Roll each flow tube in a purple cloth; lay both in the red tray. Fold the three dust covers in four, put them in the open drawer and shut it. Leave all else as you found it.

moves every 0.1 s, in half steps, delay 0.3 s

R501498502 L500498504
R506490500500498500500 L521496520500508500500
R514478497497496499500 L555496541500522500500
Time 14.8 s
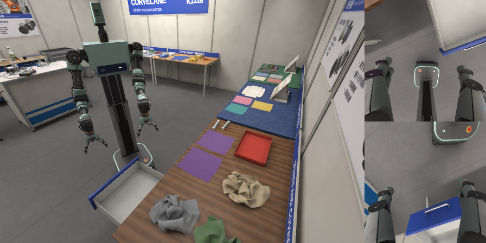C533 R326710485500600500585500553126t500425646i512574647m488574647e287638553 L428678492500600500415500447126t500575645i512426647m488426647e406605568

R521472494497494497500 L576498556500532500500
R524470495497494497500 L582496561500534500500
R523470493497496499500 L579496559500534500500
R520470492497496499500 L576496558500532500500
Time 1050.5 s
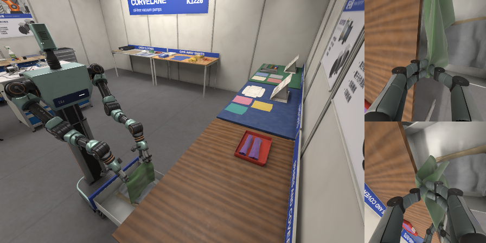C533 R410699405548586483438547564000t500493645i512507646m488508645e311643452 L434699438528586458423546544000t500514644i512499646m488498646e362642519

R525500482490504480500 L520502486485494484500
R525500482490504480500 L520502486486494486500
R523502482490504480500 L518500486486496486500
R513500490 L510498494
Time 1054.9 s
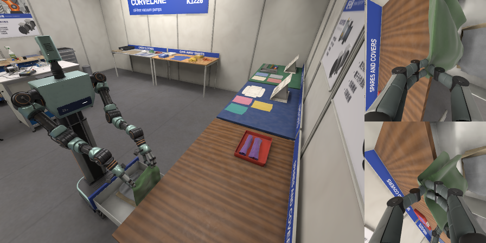C533 R421701397567568471456568559000t500493645i512507646m488508645e311658452 L443700432545571445431566529000t500514644i512499646m488498646e359659520

Re508534499 Le506534493
Re507534497 Le506532493
Re507532497 Le506530493
Re507532497 L498498501e508530493
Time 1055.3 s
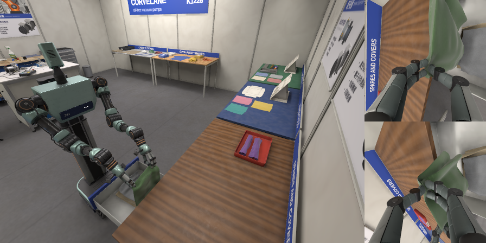C533 R421701397567568471456568559000t500493645i512507646m488508645e312667452 L443700432545571445431566529000t500514644i512499646m488498646e359667519

Re509532496 Le508530493
Re509530496 Le508530493
Re509528496 Le508528493
Re509524495 Le508524493
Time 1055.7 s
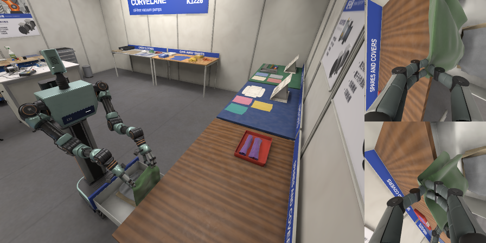C533 R421701397567568471456568559000t500493645i512507646m488508645e313675452 L443700432545571445431566529000t500514644i512499646m488498646e360675517

Re507518495 Le509518495
Re507516495 Le507516495
R499498503e505514496 L499498503e507512495
Re505510496 Le506510498
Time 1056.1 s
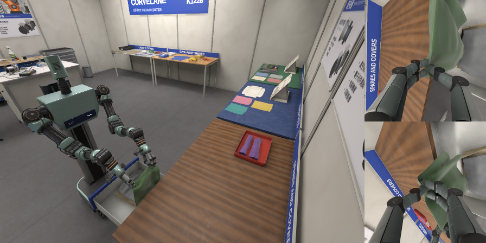C533 R421701397567568471456568559000t500493645i512507646m488508645e315682452 L443700432545571445431566529000t500514644i512499646m488498646e361682516

hold
Re503504497 L498500501e504504499
hold
hold
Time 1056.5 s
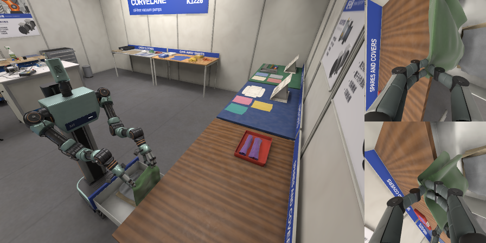C533 R421701397567568471456568559000t500493645i512507646m488508645e316685452 L443700432545571445431566529000t500514644i512499646m488498646e361685515

R498498501
hold
hold
hold
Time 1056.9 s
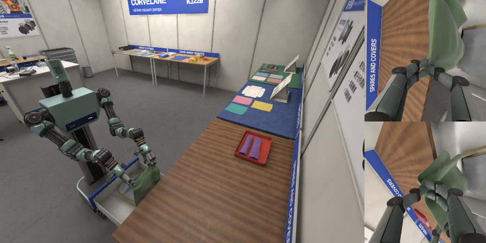C533 R421701397567568471456568559000t500493645i512507646m488508645e316686451 L443700432545571445431566529000t500514644i512499646m488498646e362686515

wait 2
R501502497499500498500 L504502499499498498500
R507506495499502496500 L512508493496498495500
R510510494496502495500 L515510490495498493500
R510510494496500495500 L514510492496498495500
R505512496 L507512497
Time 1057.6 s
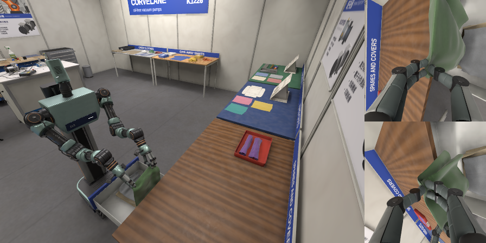C533 R422701396567568471457569559000t500493645i512507646m488508645e316686451 L444701431546570445431567528000t500514644i512499646m488498646e362686515

R499516498 L502516499
R496520501 L498518501
R496520501501500502500 L496520501501500502500
R498520501 L499520503
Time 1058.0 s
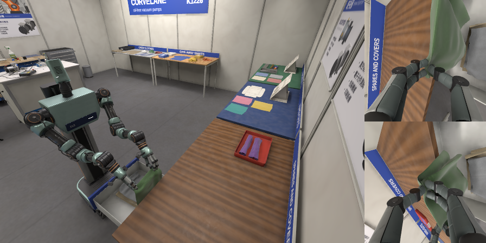C533 R424704395569565469459571558000t500493645i512507646m488508645e316686451 L447705430548567444433570526000t500514644i512499646m488498646e362686515

R496518501501500502500 L497518503501502502500
R490514508504500505500 L490514508503502503500
R483508511505498509500 L483508511505502507500
R482504514505496509500 L479506512505504509500
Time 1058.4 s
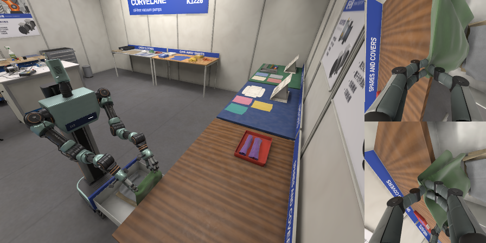C533 R424709395568566469458570558000t500493645i512507646m488508645e315687451 L447709430548568445432569526000t500514644i512499646m488498646e362686516

R481504512507498508500 L482504514505504509500
R481506512508498510500 L482504515505502509500
R482506514506498510500 L482506514505502509500
R482506514505498509500 L481508512505502509500
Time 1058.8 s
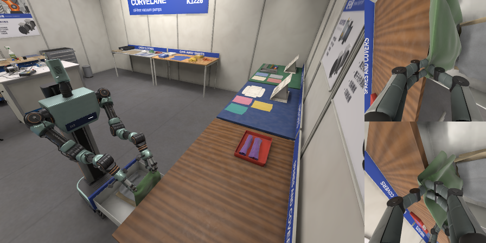C533 R421712397565571473453565560000t500493645i512507646m488508645e315688451 L444712432543573446429564530000t500514644i512499646m488498646e362687516

R482506514505498509500 L483506511505504507500
R483506511505498509500 L484506513505504507500
R483506511507498508500 L484508513507502508500
R483508511507498508500 L484508513505502509500
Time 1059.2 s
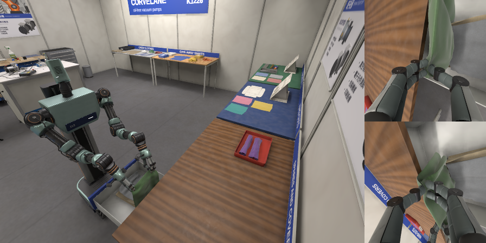C533 R417714400560577478448558562000t500493645i512507646m488508645e314688451 L440714434537577449426558534000t500514644i512499646m488498646e361688517

R481508512505498509500 L483506511505502507500
R482506514505498509500 L484506513505502507500
R484506513505498509500 L483504511505502507500
L490502508
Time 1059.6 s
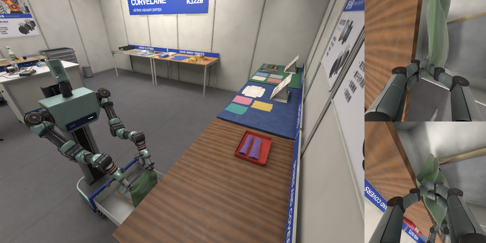C533 R413716402555582483444552564000t500493645i512507646m488508645e314689451 L437716437532581451424552538000t500514644i512499646m488498646e361689517

R496500501501498502500
hold
hold
hold
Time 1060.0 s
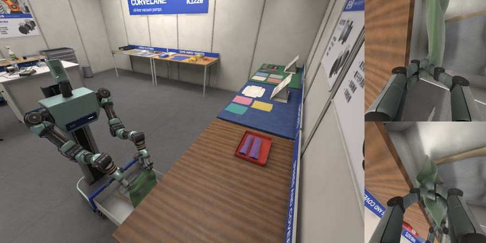C533 R411718404551585486440547565000t500493645i512507646m488508645e314689451 L434717439528584453422549540000t500514644i512499646m488498646e360690518

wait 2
R497498503 L496498501
R491502505501500504500 L491504505503502503500
R485508510505498509500 L485508510505504509500
R484510513506498510500 L484510513507504508500
R483512511505498509500 L484510513507502508500
R483512511505498509500 L484512513508502510500
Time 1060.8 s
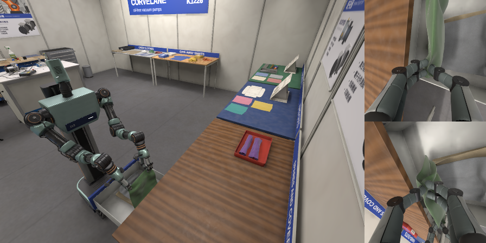C533 R410718405550585486439546565000t500493645i512507646m488508645e314689451 L433718439527584454422548541000t500514644i512499646m488498646e360690518

R481510512506498510500 L484510513508504510500
R484510513506498510500 L484510513507504508500
R484510513504498509500 L484510513507502508500
R485512510504498509500 L483512511507502508500
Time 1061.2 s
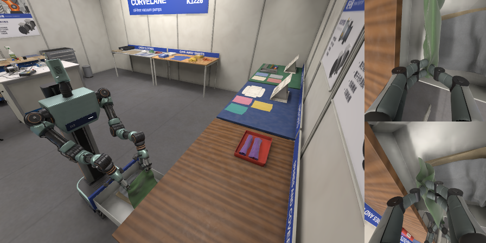C533 R406721407544589491435539566000t500493645i512507646m488508645e314689451 L430721441521588458420540545000t500514644i512499646m488498646e361690518

R485512510506498510500 L487510510505502509500
R487512510506498510500 L487510510505504509500
R487512510505498509500 L487512510507504508500
R487512510505498509500 L487512510507502508500
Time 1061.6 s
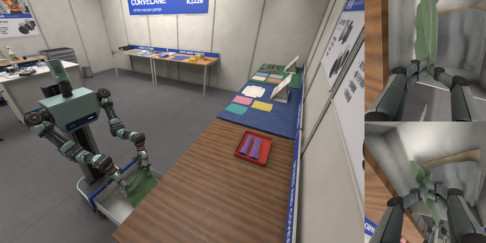C533 R403724410538593495432531566000t500494645i512507646m488508645e314689451 L426724444514592463419532549000t500514644i512499646m488498646e361689518

R485510510505498509500 L485512510505502509500
R485510510505498509500 L485512512505502509500
R485512510506498510500 L487512511507502508500
R487512510506498510500 L487512510507504508500
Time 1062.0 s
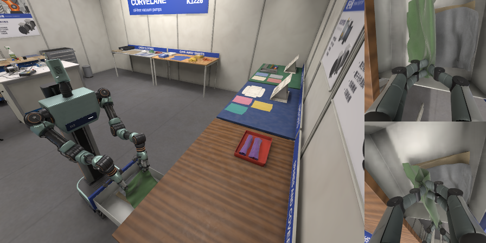C533 R400727412531595500429523566000t500494645i512507646m488508645e314688450 L424727446507594467418524552000t500513644i512499646m488498646e362689518

R486512508505498509500 L487512510507504508500
R485512510505498509500 L485512510507502508500
R487512510504498509500 L487510510505502509500
R487512510504498509500 L487510510505502507500
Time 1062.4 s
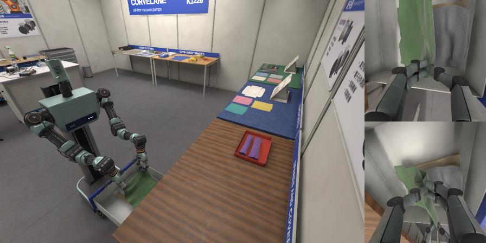C533 R397730414524597505426515566000t500494645i512507646m488508645e315687449 L421730448501596472418517555000t500513644i512499646m488498646e363688518

R487512510505498509500 L487512511507502506500
R487512510505498509500 L485514510507502508500
R488512507505498507500 L486512508505502509500
R487512510505498507500 L487512510505502509500
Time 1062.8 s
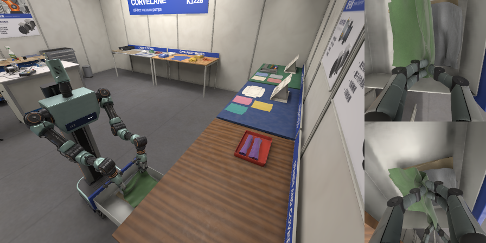C533 R394734416517598508425507565000t500494645i512507646m488508645e315687449 L418733450495597477418509557000t500513644i512499646m488498646e363688518

R487512510505498509500 L487512511507502506500
R487512510504498509500 L487512510507504506500
R486512508504498509500 L486514508505504509500
R485514510504500509500 L485512510507502508500
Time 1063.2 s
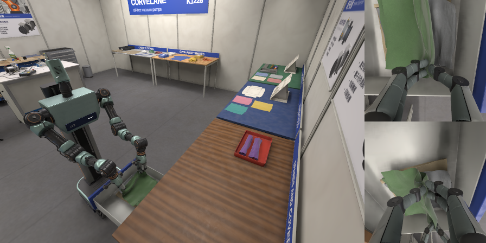C533 R392737417511599513423500564000t500494645i512507646m488508645e315686448 L415737452488598482419501558000t500513644i512499646m488498646e364687517

R485514510503500507500 L485512512507500506500
R484514513503498507500 L483512511506502504500
R484512513504498509500 L482514514508502505500
R483512511504498509500 L483514511508502505500
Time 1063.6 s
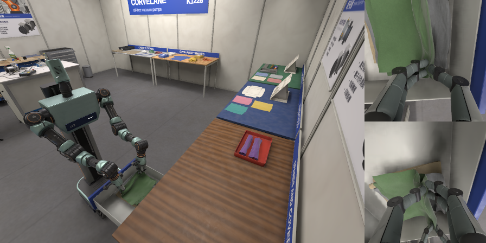C533 R389740419503599516423492563000t500494645i512507646m488508645e316685447 L412740454483598487420494560000t500513644i512499646m488498646e365686517

R485512510501500508500 L485512510507502506500
R488512509501500508500 L487510510506502504500
R490510508 L490508508505500502500
R491506505501500504500 L490508506503500503500
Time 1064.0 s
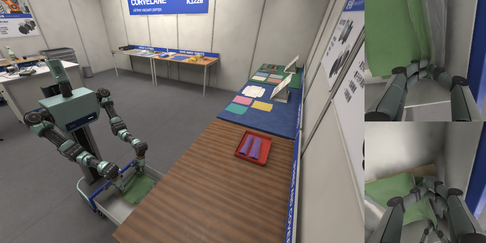C533 R386744422497598518423486562000t500494645i512507646m488508645e316684448 L409744456479597493421487560000t500513644i512499646m488498646e365686517

R490508506500498506500 L490508506503502503500
hold
R497500503500500500500 L497498503
hold
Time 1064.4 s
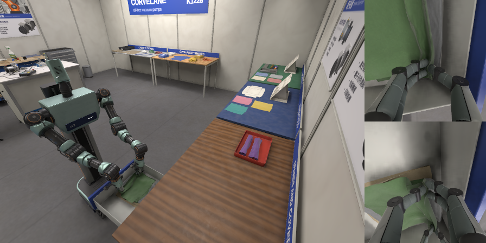C533 R383747423492598519424482562000t500494645i512507646m488508645e317684448 L407746457476597497422482560000t500513644i512499646m488498646e365685516

hold
hold
R494496502503500503500 L497498503501500502500
R491496505504500505500 L495496504504500505500
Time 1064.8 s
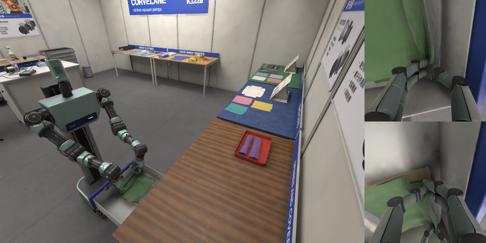C533 R383747424491598519424481561000t500494645i512507646m488508645e317684448 L406747458475597498422481560000t500513644i512499646m488498646e365685516

R490496506504500505500 L495496504505500507500
R488496509507498506500 L493496505502502506500
R488494507507498506500 L494496507502502506500
R490494506505500507500 L494496507502502506500
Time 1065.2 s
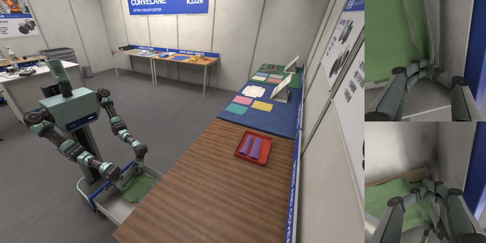C533 R382747424488597521424478561000t500494645i512507646m488508645e317683447 L405747458473596500423478560000t500513644i512499646m488498646e365684516

R490498506505500507500 L493494505502500506500
R490496506504498505500 L493496505502500506500
R491496505503500503500
L497498503501500502500
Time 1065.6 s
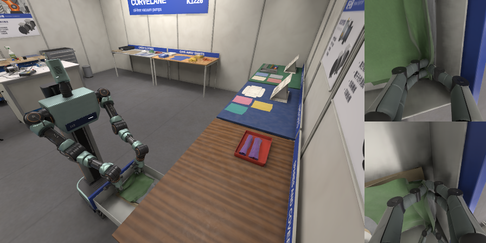C533 R380747426483595525425471559000t500494645i512507646m488508645e318681446 L404747459469595502425474560000t500513644i512499646m488498646e367682515

hold
L498496501
hold
hold
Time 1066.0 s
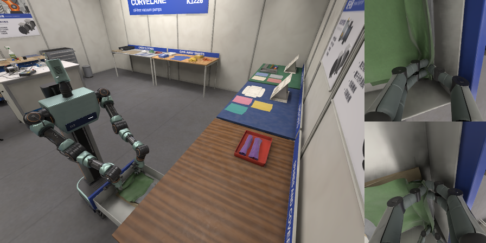C533 R379747426481594527425469559000t500494645i512507646m488508645e319680445 L404747459466594503425471560000t500513644i512499646m488498646e369681515

Rt500523486i500481490m500484492 Li500519489m500518490
Rt500515491i500488494m500490495 Lt500485493i500510493m500510494
Rt500500498i500500498m500501499 Lt500496499i500495499m500496499
Rt500490500i500508500m500508501 Lt500503501i500486500m500487500
Rt500489501i500509501m500508502 Lt500505502i500485501m500487501
Rt500490502i500509502m500507502 Lt500506502m500489501
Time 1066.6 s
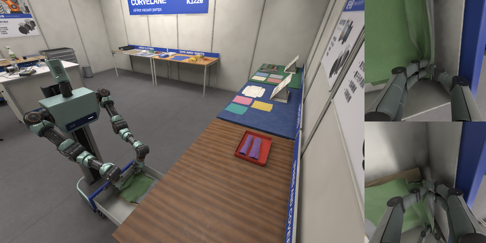C533 R379747426481594527425469559000t500493645i512507646m488508645e319680445 L404746459466594503425471560000t500513644i512498646m488497646e369680515

Rt500496501i500504501m500503501 Lt500503501i500495501m500495501
Ri500501500m500501500 Li500499500m500499500
hold
hold
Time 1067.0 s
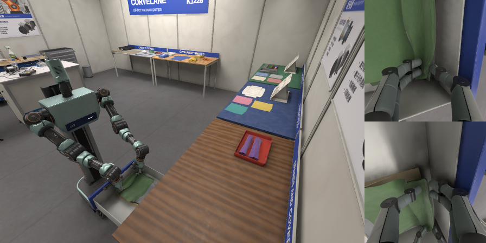C533 R379747426481594527425469559016t500483645i512516647m488516647e319680445 L404746459466594503425471560016t500517645i512484647m488484647e369680515

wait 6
R498492501 L497494503
R498488501499500498500 L499488503499500498500
R498486501 L498486501
R498488501499500498500 L496486501
R498488501 L497488503499500498500
R499486503499500498500 L499488503
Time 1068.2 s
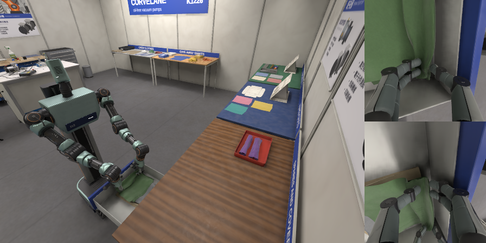C533 R379745426482595527425469559017t500482646i512516647m488516647e319681445 L404745459467594502425472560017t500518646i512484647m488483647e368681515

R500488500 L500488500
R503488497497500499500 L503486497497500499500
R505488496497500497500 L504488499
R506488498 L504488499499500498500
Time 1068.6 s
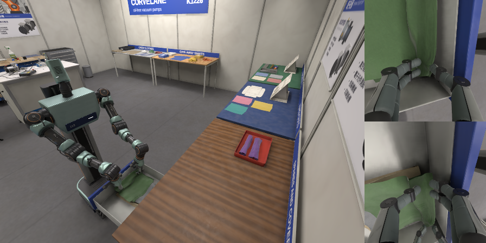C533 R380743426483595526425470559017t500482646i512516647m488516647e318682446 L404743459468595502425473560017t500518646i512484647m488483647e367682515

R504488499499500498500 L504488499
R503488497499500496500 L502488499
R501490497
hold
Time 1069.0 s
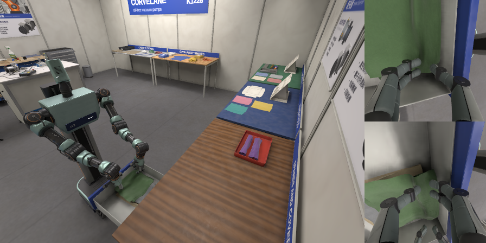C533 R381741425485596525424472559017t500482646i512516647m488516647e319681446 L405741458469595501425474560017t500518646i512484647m488483647e368681515

L498498501
hold
hold
R496484495497502493500 L503484503493498494500
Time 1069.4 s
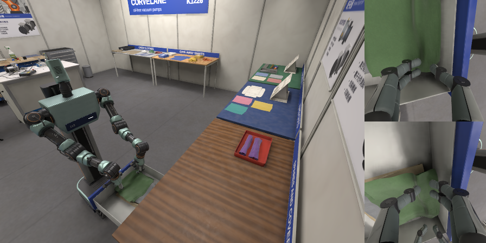C533 R382740424486596525424474559017t500482646i512516647m488516647e319681446 L406740458469595501425474560017t500518646i512484647m488483647e368680515

R496470491494502485500 L507470506487496488500
R494466490493502483500 L506466510487496488500
R494466490493502483500 L507466508487496488500
R498468488493504483500 L509466507487498488500
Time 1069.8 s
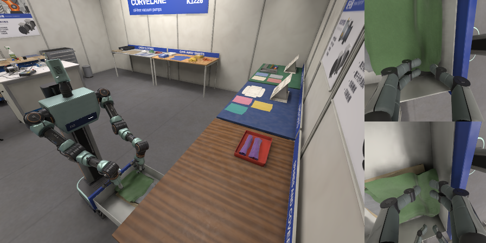C533 R382738423490597523424477561017t500482646i512516647m488516647e318682447 L407738458472596498423479560017t500518646i512484647m488483647e367682515

R498468488493504483500 L509466507487498488500
R489472489493510483500 L512470515488504485500
R483476489495518483500 L515472522488510481500
R480478488496522484500 L516472526488512479500
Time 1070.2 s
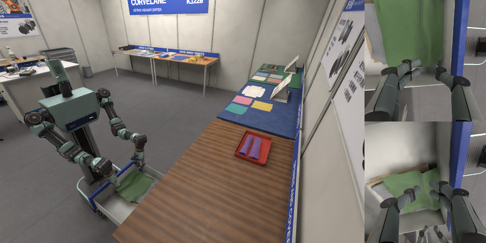C533 R382731420503598518423491563017t500482646i512516647m488516647e313689449 L409730459481597487420493560017t500518646i512484647m488483647e363689519

R480478488496524484500 L516472526489512478500
R481478490498522484500 L516472526489512478500
R481478490498522484500 L516472526489514478500
R481478490496522484500 L516474524489514478500
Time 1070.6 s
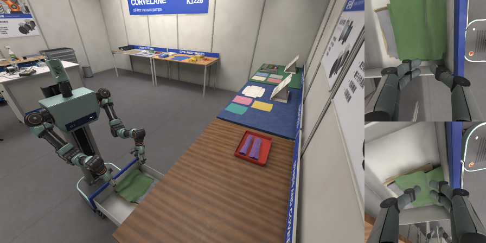C533 R379726417518598513432503573017t500482646i512516647m488516647e307695451 L413724464494597478425510565017t500518646i512484647m488483647e359695523

R482480488495522483500 L516474524488512481500
R482478488495522483500 L518472525488512479500
R481478490496522484500 L518472525489514478500
R481478490498524484500 L516472526489514478500
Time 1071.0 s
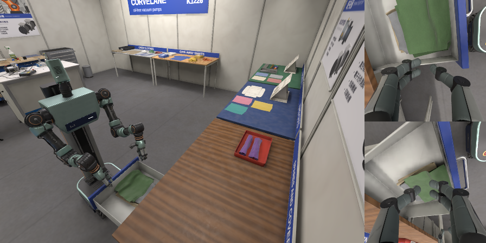C533 R375721415532595506447513584017t500482646i512516647m488516647e300701453 L417719469507595470435527571017t500518646i512484647m488483647e356699527

R483480489498522484500 L516476524490512480500
R489488494498512490500 L510486513494506490500
R496496500 L501494504497502497500
hold
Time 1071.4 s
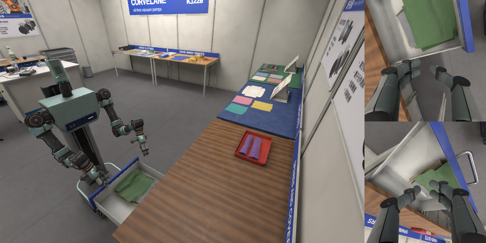C533 R372716412544590497464521591017t500482646i512516647m488516647e293706454 L422713474519590461448543574017t500518646i512484647m488483647e356703534

L498498501
hold
hold
R490500506500506496500t500505500i500495500m500495500 L502490510505508492500
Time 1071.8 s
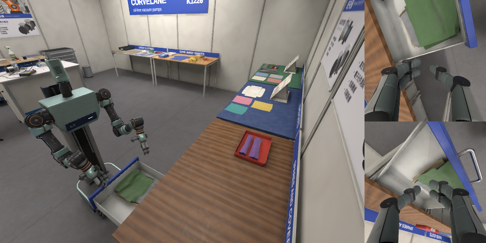C533 R371716411547588495468522592017t500482646i512516647m488516647e290707455 L423712475520589458450546574017t500518646i512484647m488483647e357704537

R480502510503510490500 L505482517508516482500
R477502511506510489500t500505500i500495500m500495500 L505480519509518479500
R477502511506512489500t500505500i500494500m500494500 L504480520511518479500
R477504513506512487500t500505500i500495500m500495500 L504480520511520479500
R477504513504510488500t500505500i500494500m500494500 L505480519509520479500
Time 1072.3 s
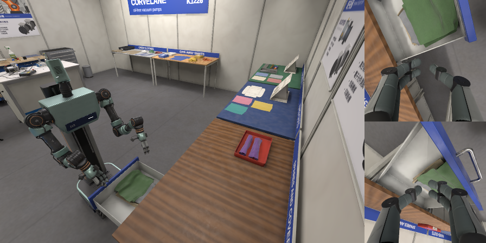C533 R369716412549587494472522593010t500486646i512513647m488513647e287709456 L423710476524588460458547578017t500518646i512484647m488483647e356704537

R477504513505510490500t500501499i500499499m500498499 L505480519509518479500
R477504511506512489500t500508496i500494497m500494497 L505480519509518479500
R477504511506512489500t500516492i500488494m500488494 L505480519511518479500
R477504513505510490500t500523487i500482491m500482491 L504480520512518480500
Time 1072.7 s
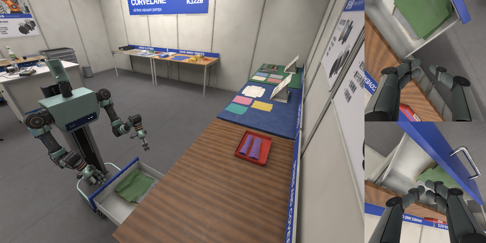C533 R364717415556582493482520596000t500491646i512507647m488507647e278712459 L425706481532587462478546586017t500518646i512484647m488483647e355705538

R477504513504510488500t500519489i500484492m500484492 L504480520510518481500
R477504513506512487500t500512494i500490496m500490496 L505480519509520479500
R477502513506512489500t500505497i500496498m500496498 L505480519509520479500
R477502511506512489500t500498500i500501500m500501500 L505480519509518479500
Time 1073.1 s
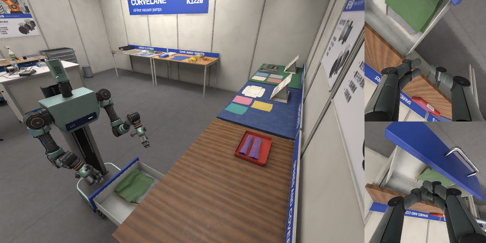C533 R360718417562578491492517598000t500498643i512502645m488502645e269715462 L426702485540584464497541591017t500518646i512484647m488483647e354706539

R477504511504510488500t500497501i500501501m500502501 L505480519509518479500
R477506513504510488500 L506480521511518479500
R477504513505512490500 L504480522511518479500
R477502513506512489500 L505480519509518479500
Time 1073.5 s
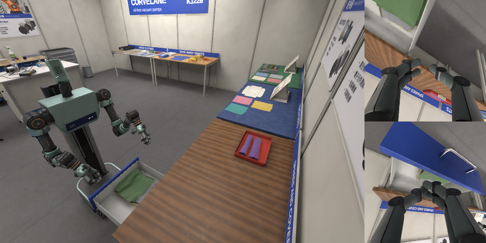C533 R355719420568572489502513599000t500496643i512503645m488503645e258716466 L428697489548580463516533593017t500518646i512484647m488483647e354707542

R477504513506510487500m500499500 L505480519509518479500
R477504513504510488500 L505480519509520479500
R477504513505512490500t500501500 L504480520509520479500
R477504513506512489500 L506480521509518479500
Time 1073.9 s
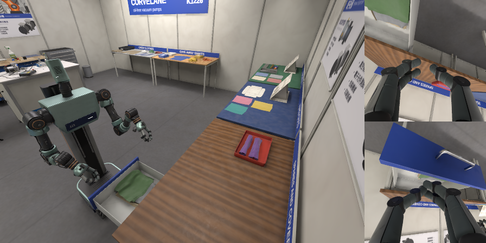C533 R350720422573567485512509599000t500495644i512504646m488504646e248716470 L430693493555574462534522591017t500518646i512484647m488483647e355708547

R479504512506510487500 L506480521510518481500
R480502510505510490500 L505482519510518481500
R486500508502506495500 L502488512
R495500504501502497500i500499499m500499499 L500496504500504496500
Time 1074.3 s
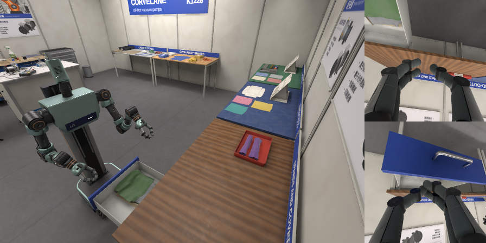C533 R346721425577561481521503598000t500495644i512504646m488504646e238714476 L431689497561568458550509586017t500518646i512484647m488483647e357709556

hold
L498500501500500500500
Ri500499500 L498498501
hold
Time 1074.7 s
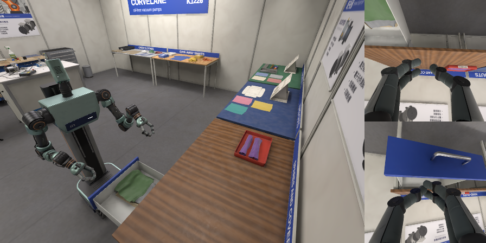C533 R343721426579557479526500597000t500495644i512504646m488504646e233712479 L432687500563564456557500582017t500518646i512484647m488483647e359709563

Rt500502500m500499500
Rt500513499i500502503m500500503
Rt500530494i500508508m500504507
Rt500538488i500503508m500505508
